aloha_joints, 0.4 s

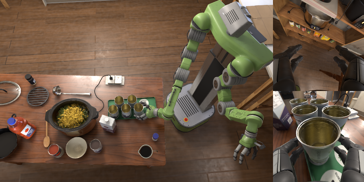R joints -40 28 32 24 88 102 -28, 645 -8 54, 59 -64 -50, -73 -68 0, 91, tips 18 -53 147, 18 54 146, -18 53 147, -18 -53 147. L joints 69 -13 70 96 136 138 -118, 281 626 303, 38 60 -70, 92 -17 35, 91, tips 18 54 146, 18 -53 147, -18 -54 147, -18 54 146. Torso joints 624. Base. Camera 933 491 1551, -21 -39 -90, -89 46 1
[1.206, -0.226, 1.225, 1.670, 2.371, 2.405, -2.064, 0.72, 0.018, 0.054, 0.146, 0.018, -0.053, 0.147, -0.018, -0.054, 0.147, -0.018, 0.054, 0.146, -0.696, 0.487, 0.558, 0.423, 1.537, 1.777, -0.487, 0.72, 0.018, -0.053, 0.147, 0.018, 0.054, 0.146, -0.018, 0.053, 0.147, -0.018, -0.053, 0.147, 0.624, 0.000, 0.000, 0.000]

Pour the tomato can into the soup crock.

[1.207, -0.226, 1.224, 1.670, 2.372, 2.405, -2.064, 0.72, 0.018, 0.054, 0.146, 0.018, -0.053, 0.147, -0.018, -0.054, 0.146, -0.018, 0.053, 0.146, -0.714, 0.459, 0.608, 0.436, 1.519, 1.821, -0.528, 0.73, 0.018, -0.053, 0.147, 0.018, 0.054, 0.147, -0.018, 0.054, 0.146, -0.018, -0.053, 0.147, 0.624, 0.000, 0.000, 0.000]
